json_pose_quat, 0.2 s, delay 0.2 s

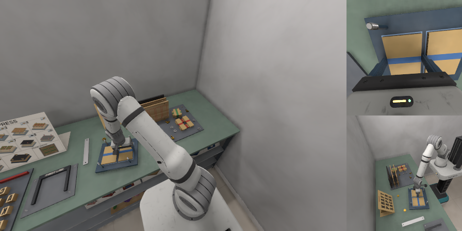R 491 254 894, 0 0 -100, 23 97 0, 96. Base. Camera -2 117 1644, 64 -29 -71, -42 -91 0
{"arm": {"position": [0.491, 0.254, 0.894], "rotation": [0.001, -0.118, -0.993, 0.001], "gripper": 0.096}, "base": [0.000, 0.000, 0.000]}

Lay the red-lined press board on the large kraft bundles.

{"arm": {"position": [0.491, 0.254, 0.901], "rotation": [0.000, -0.116, -0.993, 0.000], "gripper": 0.105}}
